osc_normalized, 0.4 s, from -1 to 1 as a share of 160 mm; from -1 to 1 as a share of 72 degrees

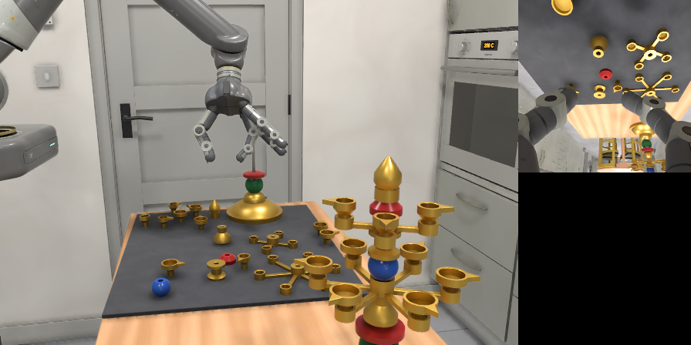R 592 21 205, -3 -46 -89, 100 -7 0, 47, tips 0 -42 176, 30 124 157, 0 29 178, -30 125 157. Base. Camera 616 -1077 438, 4 97 -25, 100 -5 -2

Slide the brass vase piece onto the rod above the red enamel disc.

[-0.064, -0.125, -0.360, 0.007, -0.002, 0.046, 0.56, 0.000, 0.032, -0.005, 0.000, -0.005, -0.003, 0.000, -0.006, 0.000, 0.000, -0.006, 0.000, 0.000, 0.000, 0.000]
